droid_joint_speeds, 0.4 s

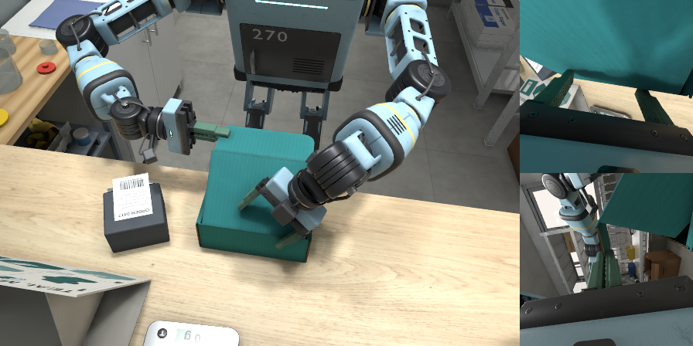R joints 83 54 -73 103 -13 39 -9, 493 -95 182, 8 100 1, 7 0 -100, 2. L joints 104 10 -73 49 99 -77 11, 648 12 111, 1 -53 -85, 40 78 -48, 95. Torso joints 445. Base. Camera 1080 55 765, -65 -8 -76, -15 99 3

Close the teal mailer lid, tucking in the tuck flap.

[-0.24, -0.08, 0.23, -0.08, -0.15, 0.09, -0.67, 1.00, 0.00, 0.00, 0.00, 0.00, 0.00, 0.00, 0.00, 0.14, 0.000, 0.000, 0.000, 0.000]
